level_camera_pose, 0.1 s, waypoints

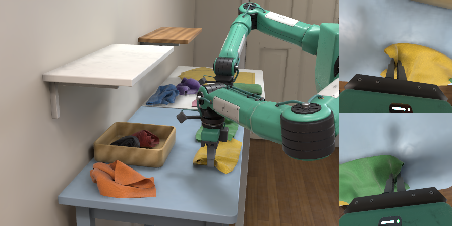R 211 512 1510, -2 100 -8, 32 8 94, 8. L 131 512 1114, 2 100 6, 25 -7 97, 7. Base. Camera 1328, 0 31 95, 100 -1 0
R553628628498600492532508594008 L533628529502600506525493597007 B500500500

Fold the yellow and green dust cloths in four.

R553623628498600493532507594006 L533623528502600506525493597002
